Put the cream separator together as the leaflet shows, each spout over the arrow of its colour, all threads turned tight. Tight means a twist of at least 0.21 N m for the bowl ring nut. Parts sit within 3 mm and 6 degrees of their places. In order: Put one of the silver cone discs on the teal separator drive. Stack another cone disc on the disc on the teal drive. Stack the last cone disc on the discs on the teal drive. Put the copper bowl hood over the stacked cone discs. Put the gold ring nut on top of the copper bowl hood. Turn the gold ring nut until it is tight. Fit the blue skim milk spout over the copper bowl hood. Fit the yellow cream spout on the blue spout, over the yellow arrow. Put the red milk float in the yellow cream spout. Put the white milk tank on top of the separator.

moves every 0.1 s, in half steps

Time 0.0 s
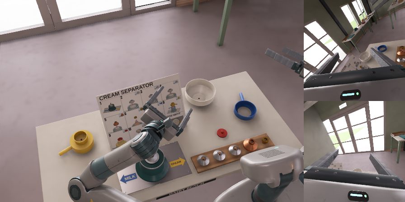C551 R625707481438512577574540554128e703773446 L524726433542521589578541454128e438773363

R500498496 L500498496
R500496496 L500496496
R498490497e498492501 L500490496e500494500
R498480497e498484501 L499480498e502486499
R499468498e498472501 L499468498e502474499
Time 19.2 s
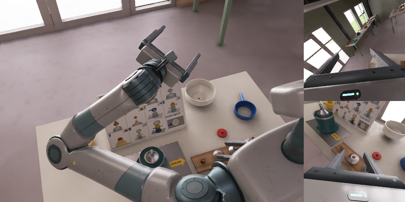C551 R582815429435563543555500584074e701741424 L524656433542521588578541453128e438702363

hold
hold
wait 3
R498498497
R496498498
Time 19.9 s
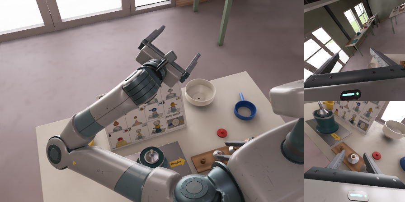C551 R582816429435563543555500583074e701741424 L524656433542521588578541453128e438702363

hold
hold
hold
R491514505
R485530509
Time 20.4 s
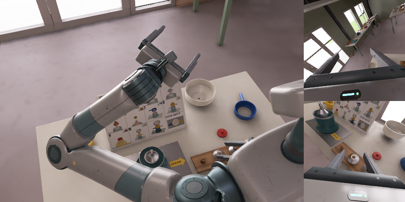C551 R581816429435563543555500583074e700742424 L524656433542521588578541453128e438702363

R485544509
R490550506
R496546500
R501540497
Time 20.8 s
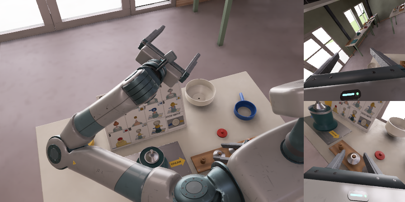C551 R579824431435563543555500584074e697746423 L524656434542521588578541453128e438702363

R501528497
R502518499
hold
R502504499
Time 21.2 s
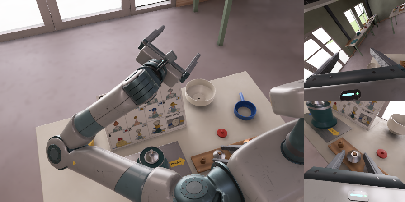C551 R579828431435563543555500584074e696747421 L524656433542521588578541453128e438702363

R501502497
hold
hold
R500500500500502500460
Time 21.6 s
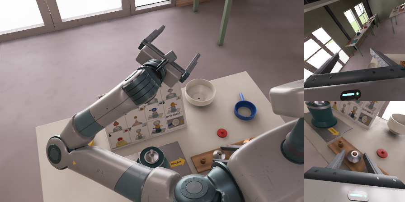C551 R579828431435563543555500583074e696747421 L524656433542521588578541453128e438702363

R500498500500502500460
R499498498500500500460
R501498497500500500490
R501498497500500500490
R501498497500500500490
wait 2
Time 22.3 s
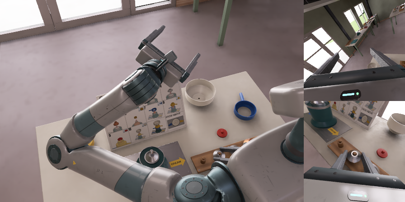C551 R579828431435563543555500583056e696748421 L524656433542521588578541453128e438702363

hold
hold
R499470498
R494440497
R468414493500496500500
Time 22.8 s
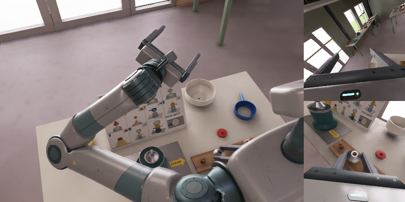C551 R578823431435563543555500583056e696746422 L524656433542521588578541453128e438702363

R438406490500494500500
R406412486500492500500
R387420481500492500500
R376430478500492500500
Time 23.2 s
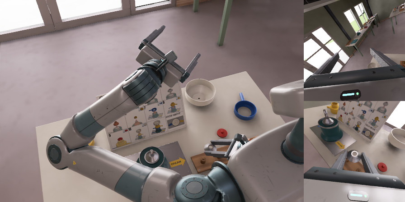C551 R563809429434563540552500585056e688747429 L524656434542521589578541453128e438702363

R370436477500492500500
R367442476500492500500
R365446475498492501500
R363452476498492501500
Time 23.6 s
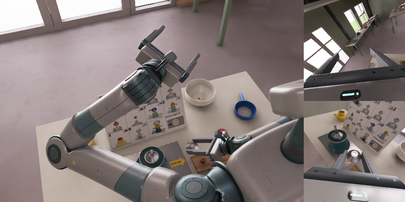C551 R540799425432563537548501588056e666754435 L524656433542521589578541453128e438702363

R363454476498492501500
R361460478500492500500
R361464478501492502500
R363472476501492502500
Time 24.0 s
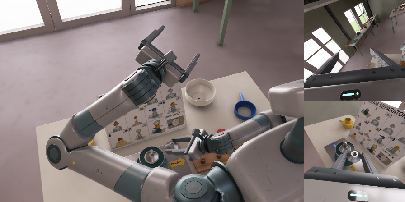C551 R517793422430563534544501590056e642757438 L523656433542521589578541454128e438702363

R367482476498492501500
R388500480498492501500
R416518484
R454530493
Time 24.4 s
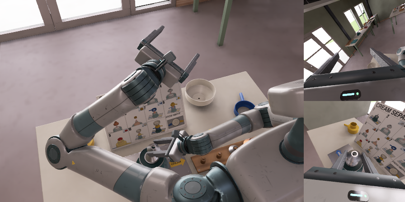C551 R498794419429563531541502591056e623757437 L523656433542521589578541454128e438702363

R483532494
R498522497
hold
hold
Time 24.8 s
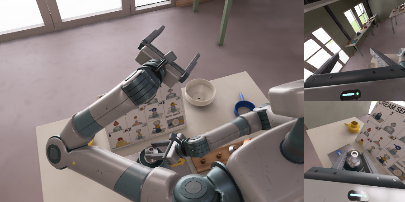C551 R497797418428563530540502591056e621758435 L524656433542521588578541453128e438702363

hold
hold
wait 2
R504498500
R505498501
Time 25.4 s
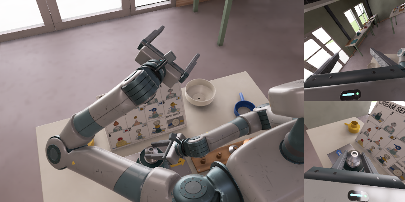C551 R497798418429563530540502591056e621758435 L523656433542521589578541453128e438702363

hold
hold
hold
R503500498502500499500
R503504498
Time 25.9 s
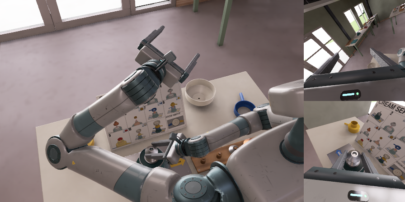C551 R497798418429563530540502591056e621758435 L523656433542521589578541453128e438702363

R503512498
R503522498
R503534498
R503542501
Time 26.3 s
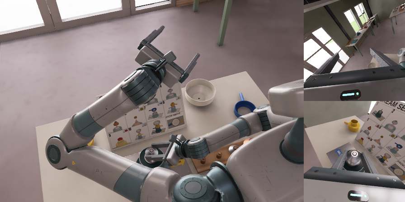C551 R497801418429563531540501591056e622759434 L523656433542521589578541453128e438702363

R503540501
R503530498
R503516498
hold
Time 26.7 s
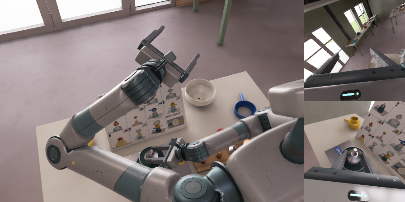C551 R497807418429563531540501591056e623761432 L523656433542521589578541453128e438702363

hold
hold
R502498499500500500512
hold
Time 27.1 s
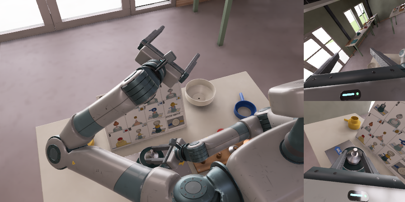C551 R497807418429563531540501591068e623761432 L523656433542521589578541453128e438702363

hold
hold
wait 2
R504472500
R504446500
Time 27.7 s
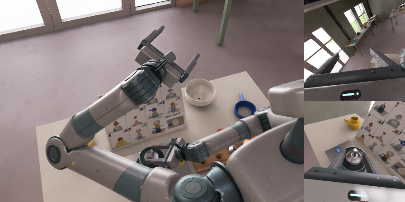C551 R497805418429563531540501591068e622760432 L523656433542521589578541453128e438702363

R513434502500498500500
R528442504
R561462508499496498500
R591480513499496498500
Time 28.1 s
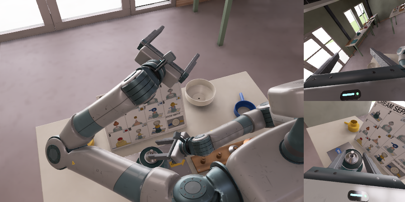C551 R503797419429564529539501592068e625757437 L523656433542520588578541453128e438702363

R618496519501494497500
R629508521499494498506
R633514521498494497500
R632518519498494497500
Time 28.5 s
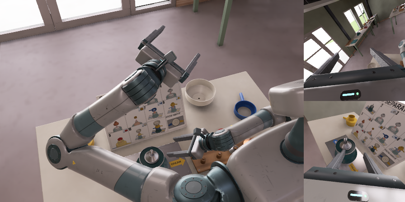C551 R524798423429565527536501593074e645753442 L524656433542521588578541453128e438702363

R631520520500494496500
R631524520500494496500
R631526520500494496500
R631526520498494497500
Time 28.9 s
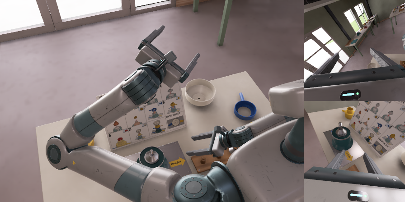C551 R546802427430567524533500594074e668745443 L524656433542521588578541453128e438702363

R631526520499494498500
R631528520501494497500
R631530520500494496500
R630530519500494496500
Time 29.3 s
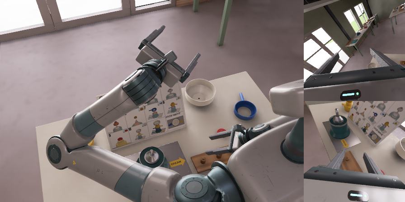C551 R568807431430568521529500596074e689735439 L524656433542521588578541453128e438702363

R628530520500494496500
R628530520500494496500
R625530519498494497500
R620528518498494497500
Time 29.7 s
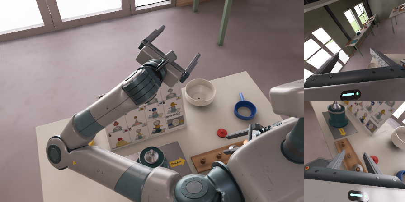C551 R589812435431570518526500597074e706723434 L524656433542521588578541453128e438702363

R600524515499494498500
R576518511501496497500
R545510506
hold
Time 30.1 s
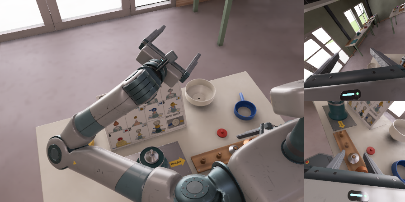C551 R601816437431571517524500597074e714716429 L524656433542521588578541453128e438702363

hold
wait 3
R498498497
R495500496
hold
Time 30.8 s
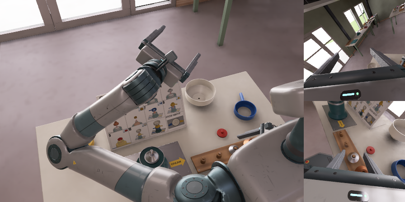C551 R601816437431571517524500597074e714715429 L524656433542521588578541453128e438702363

hold
hold
hold
R491518501
R483538503
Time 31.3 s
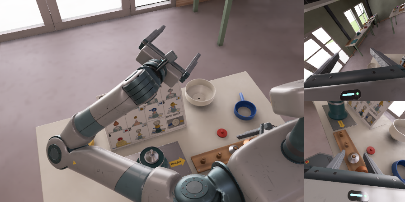C551 R601816437431571517524500597074e714716429 L524656433542521588578541453128e438702363

R483556503
R491558501
R497546499
R501532497500500500500
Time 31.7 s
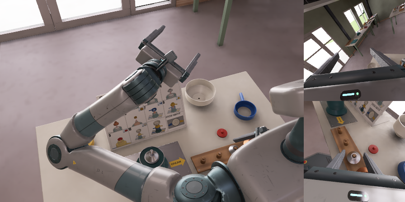C551 R599826437431571517524500597074e710724428 L524656434542521588578541453128e438702363

R502518499
R501510497
hold
R499502498
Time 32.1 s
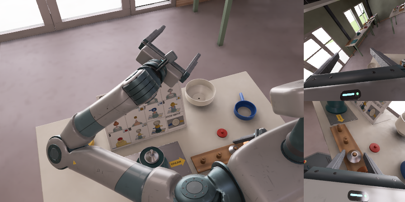C551 R599828437431571517524500597074e710725428 L524656433542521588578541453128e438702363

hold
R501500497500500500460
R501498497500500500460
R501498497500500500460
hold
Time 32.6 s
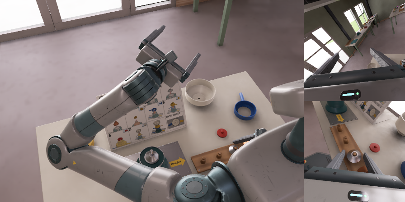C551 R599829437431571517524500597073e710726428 L524656433542521588578541453128e438702363

hold
R499498498500500500460
R499498498500500500490
R499498498500500500490
R501498497500500500490
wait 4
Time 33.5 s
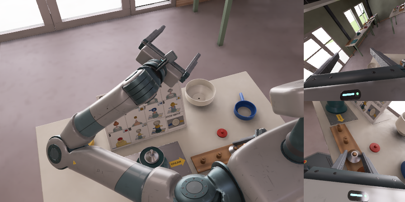C551 R599829437431571516524501597057e710725428 L524656433542521588578541453128e438702363

R499470498
R494442497
R471422494502502499500
R442418488500504500500
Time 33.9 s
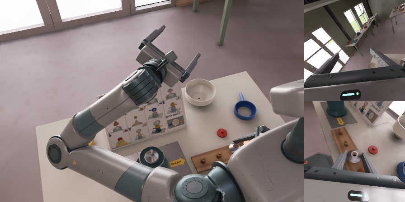C551 R598821437432571517524500597057e710721430 L524656434542521589578541453128e438702363

R410422481500504500500
R391430476500506500500e439532543
R381438475500506500500
R375444474500506500500
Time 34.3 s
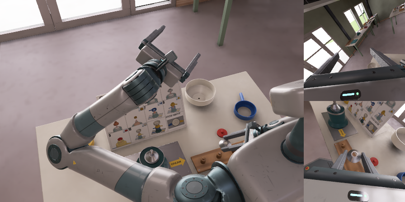C551 R581810434432571519527500596057e701725437 L524656434542521589578541453128e438702363

R373448473500506500500
R371452474500506500500
R370456472500506500500
R370458472501506502500
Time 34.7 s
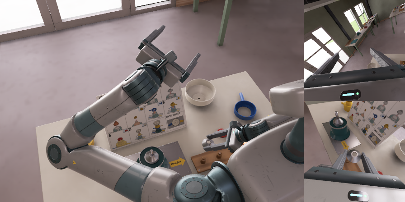C551 R559802430433571521531500595057e682735444 L524656433542521589578541453128e438702363

R370462472501506502500
R368464473500506500500
R368466473500506500500
R368470473500506500500
